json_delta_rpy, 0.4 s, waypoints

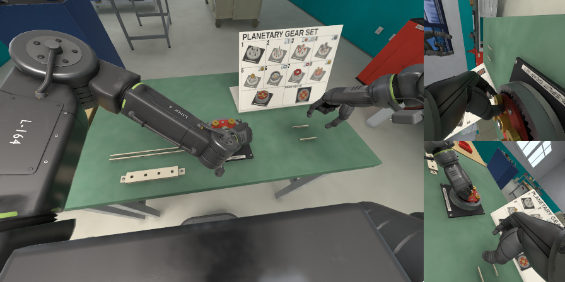R 352 -341 182, 1 0 -100, 82 58 1, 25, tips 12 13 105, 12 66 106, 5 36 62, -9 33 55, -18 33 50. L 396 -125 80, 71 5 -70, -7 100 0, 10, tips 14 -23 104, 13 -54 105, 6 -38 53, -8 -35 48, -18 -35 43. Base. Head -7 57. Camera 122 -10 481, 54 -6 -84, -12 -99 0

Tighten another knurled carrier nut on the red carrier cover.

{"right": {"position": {"x": 0.0, "y": -0.1, "z": 0.0}, "thumb": {"thumb_x": 0.1, "thumb_y": 0.0, "thumb_z": 0.0}, "index": {"index_x": 0.0, "index_y": 0.1, "index_z": 0.0}, "middle": {"middle_x": -0.3, "middle_y": 0.6, "middle_z": -0.3}, "ring": {"ring_x": -0.1, "ring_y": 0.0, "ring_z": 0.0}, "little": {"little_x": 0.2, "little_y": 0.0, "little_z": 0.1}}, "left": {"position": {"x": -0.2, "y": -0.6, "z": 0.3}, "rotation": {"roll": -0.2, "pitch": 0.1, "yaw": -5.3}, "grip": 0.00, "thumb": {"thumb_x": 1.0, "thumb_y": -30.0, "thumb_z": -13.0}, "index": {"index_x": 6.2, "index_y": 31.0, "index_z": -16.0}, "middle": {"middle_x": 0.0, "middle_y": -0.1, "middle_z": -0.1}, "ring": {"ring_x": 0.0, "ring_y": -1.0, "ring_z": -1.0}, "little": {"little_x": 0.3, "little_y": -0.1, "little_z": -0.2}}}
